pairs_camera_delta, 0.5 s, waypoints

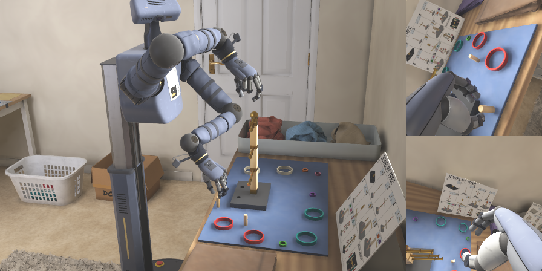R 155 -138 1531, 10 87 48, 81 21 -55, 41, tips 15 18 124, 23 75 125, 6 74 125, -10 40 66, -21 39 60. L 52 222 1731, 20 84 50, -72 -22 66, 28, tips 15 -26 124, 24 -68 126, 6 -68 125, -10 -40 66, -22 -39 60. Base. Camera 892, -4 -94 -35

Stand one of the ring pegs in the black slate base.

R: position x=+0 y=+0 z=+0 grip=+1 thumb thumb_x=+0 thumb_y=+0 thumb_z=+0 index index_x=+0 index_y=+0 index_z=+0 middle middle_x=+0 middle_y=+0 middle_z=+0 ring ring_x=+0 ring_y=+0 ring_z=+0 little little_x=+1 little_y=+0 little_z=+0 | L: position x=+5 y=+27 z=+14 rotation rx=+0.0 ry=-0.4 rz=-0.3 grip=+1 thumb thumb_x=+0 thumb_y=+1 thumb_z=+0 index index_x=+0 index_y=-1 index_z=+0 ring ring_x=+0 ring_y=+0 ring_z=+0 little little_x=+0 little_y=+0 little_z=+0 | base forward=+0 left=+0 turn_left=+0.0
